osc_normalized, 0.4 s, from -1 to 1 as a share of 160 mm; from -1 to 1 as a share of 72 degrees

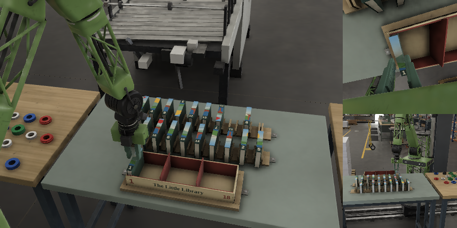R 613 24 86, 1 -2 -100, 59 -81 2, 24. Base. Camera 199 -758 933, 48 64 -61, 77 -63 -6

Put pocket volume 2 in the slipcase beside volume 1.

[0.292, -0.157, 0.093, 0.006, 0.002, 0.001, 0.17, 0.000, 0.000, 0.000]
